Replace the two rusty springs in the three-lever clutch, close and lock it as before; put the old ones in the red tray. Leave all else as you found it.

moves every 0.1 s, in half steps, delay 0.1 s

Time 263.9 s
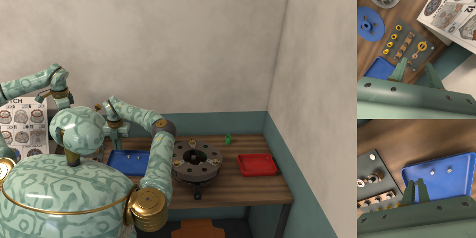C533 R437736545499600498600500493010e489676496 L384700546500600500455500589044e322661512

R502498499
R502502499
R502516499
R502532499502500499500
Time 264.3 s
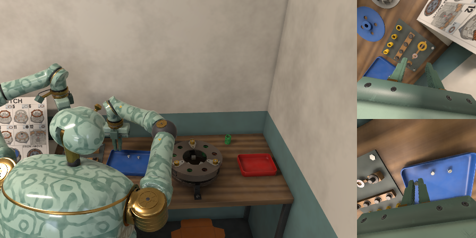C533 R437736545499600499600501493010e490676496 L384700546500600500455500589044e322661512

R502538499
R499536498
R499522498
R499512498
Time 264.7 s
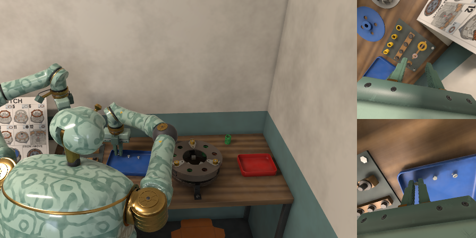C533 R437744545500600499600500493010e490681497 L384700546500600500455500589044e322661512

R500506500
R500506500
hold
hold
R500498500
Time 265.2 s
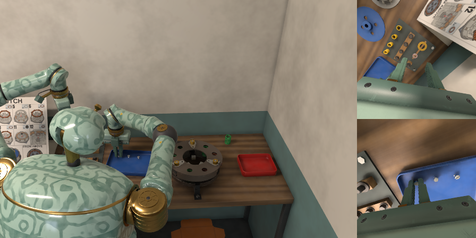C533 R437745545499600499600500493010e490681497 L384700546500600500455500589044e322661512

hold
hold
hold
R499500498500500500509
hold
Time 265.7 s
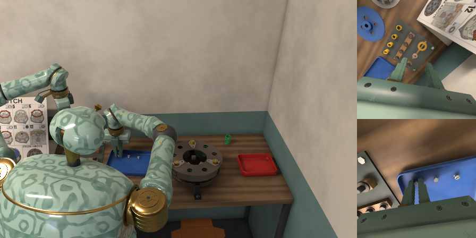C533 R437745545500600499600500493010e490681497 L384700546500600500455500589044e322661512

hold
hold
R499496498
R501476497
R501446497
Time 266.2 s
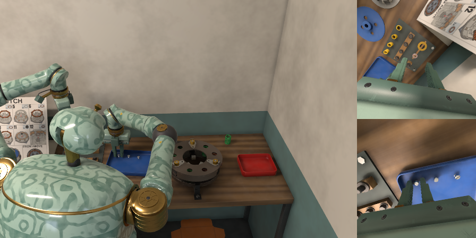C533 R437745545500600499600500493019e490681497 L385700546500600500455500589044e322661512

R502412499
R502386499
R518386498500514500500
R542400499500536500503
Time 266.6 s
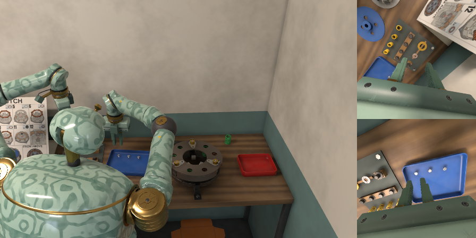C533 R439723546499600500599501490019e490668494 L384700546500600500455500589044e322661512

R569430499498568501500
R589460501498598501500
R601482501500616500500
R609490500500620500500
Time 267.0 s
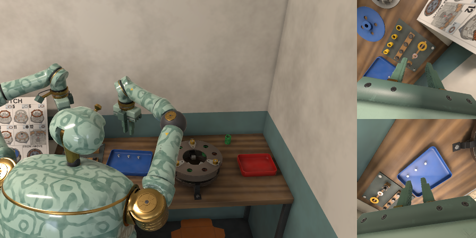C533 R453713546499600499581500441022e498663491 L384700546500600500455500589044e322661512

R611494499498620501500
R613496499498622501500
R612496501500622500503
R611494499500620500500
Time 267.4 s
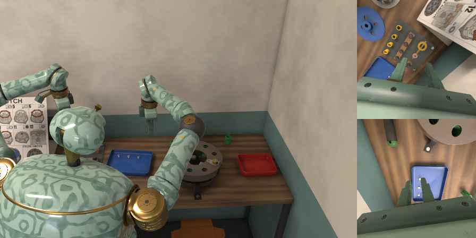C533 R476712546499600500506500400022e513664486 L384700546500600500455500589044e322661512

R613494499497620499500
R614494501497622499500
R612494501500622500500
R609494500500620500500
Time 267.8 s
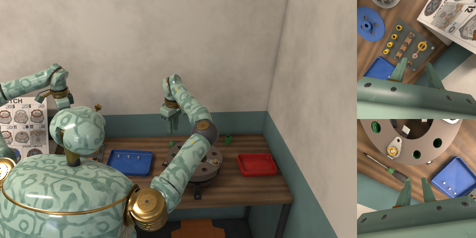C533 R500711547499600499427499432025e524665480 L385700546500600500455500589044e322661512

R592508499500600500500
R567526499500572500500
R538528500499540498500
R515512499499516498500
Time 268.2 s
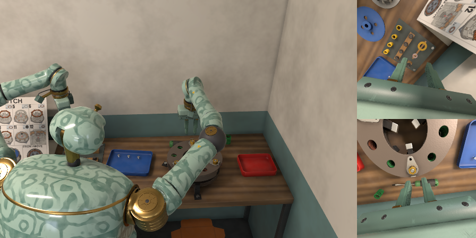C533 R518715547499600499400499492025e531670477 L385700546500600500455500589044e322661512

hold
hold
R499518496
R499538496498500501500
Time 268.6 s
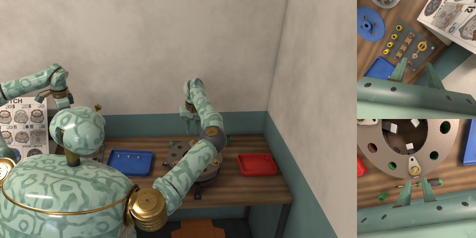C533 R518715547500600499400500494025e531670477 L384700546500600500455500589044e322661512

R499540498
R497528499
R497514499
hold
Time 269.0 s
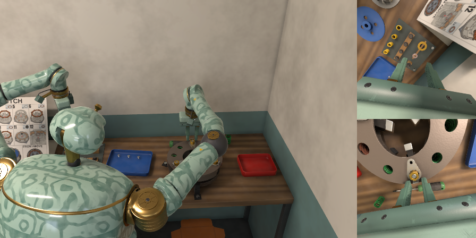C533 R518723547499600498400499494025e532674477 L385700546500600500455500589044e322661512

hold
R499498498500500500475
hold
hold
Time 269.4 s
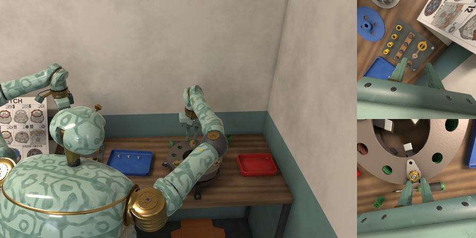C533 R518723546499600498400499494013e532674477 L385700546500600500455500589044e322661512

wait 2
R499492498
R500486500
R500478500
R499474498
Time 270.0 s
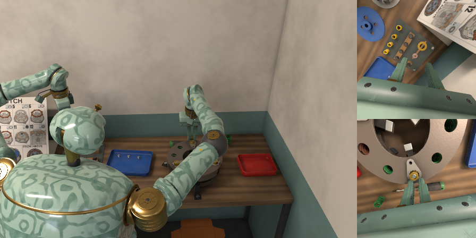C533 R518722547499600498400499494013e532673477 L385700546500600500455500589044e322661512

R499472498
R499476498
R502484499
hold
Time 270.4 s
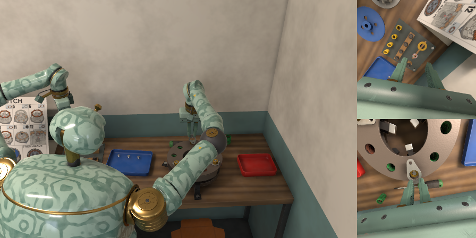C533 R518717547499600498400499494013e531671477 L385700546500600500455500589044e322661512

hold
hold
R474498492500454500500
R449498485501406502500
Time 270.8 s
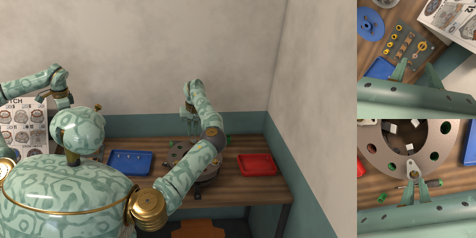C533 R518716547499600498400499494013e531670477 L385700546500600500455500589044e322661512

R437498481501386502500
R437498481501386502500
R439498480500386500500
R439496480500386500500
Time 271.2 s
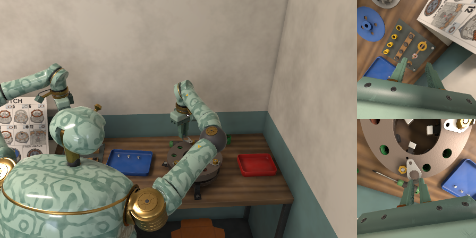C533 R507716543499600499430498428013e531668476 L385700546500600500455500589044e322661512

R437498481501386502500
R437498483501386502500
R437498483501386502500
R437496481501386502500
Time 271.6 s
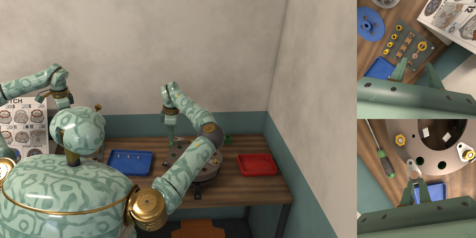C533 R494716540499600498506498400013e529666477 L385700546500600500455500589044e322661512

R437498481501386502500
R439500482500386500500
R441506481498386501500
R446516482499392503500
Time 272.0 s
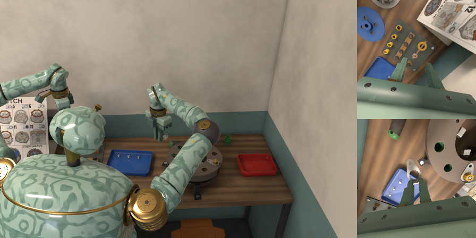C533 R481716536499600498578499437013e524663479 L385700546500600500455500589044e322661512

R446540482501424502500
R446564484501462502500
R451582485500486500500
R462586487
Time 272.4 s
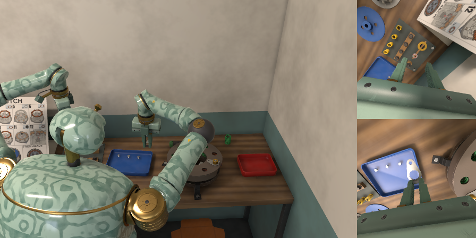C533 R469724532499600497599500488013e521666483 L385700546500600500455500589044e322661512

R478558490
R492522494501500502500
hold
hold
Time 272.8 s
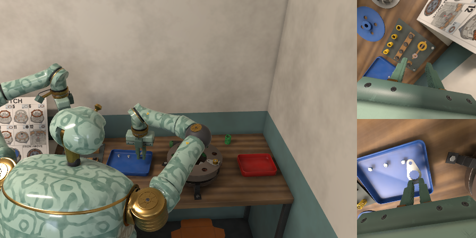C533 R464736530499600497600500490013e519673486 L385700546500600500455500589044e322661512

R503516501500502500500
R503532501
R501540502
R500536500
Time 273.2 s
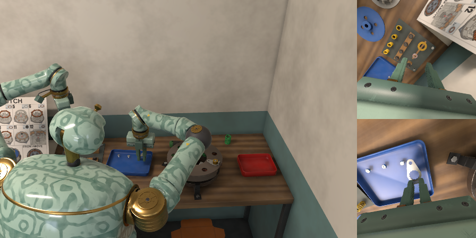C533 R464739531499600497599501489013e520675486 L384700546500600500455500589044e322661512

R499524498
R500512500
R500506500
R499504498
